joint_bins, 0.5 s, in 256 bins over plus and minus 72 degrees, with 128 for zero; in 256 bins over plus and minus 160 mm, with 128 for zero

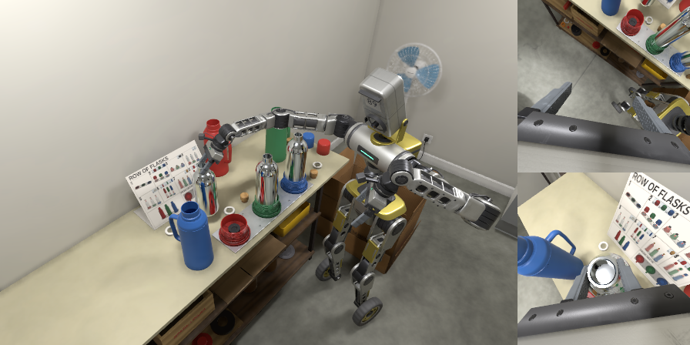R joints 93 43 -86 52 -105 58 21, 697 -414 1120, 63 -11 -77, -17 -99 0, 47. L joints 138 64 -103 105 -59 89 -5, 406 245 1279, 27 -32 -91, -77 -64 0, 110. Torso joints 485. Base. Camera 1092 756 2106, -39 -66 -64, -86 51 0

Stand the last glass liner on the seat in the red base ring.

136 133 134 160 136 141 122 85 128 128 128 128 128 128 128 255 128 128 128 128
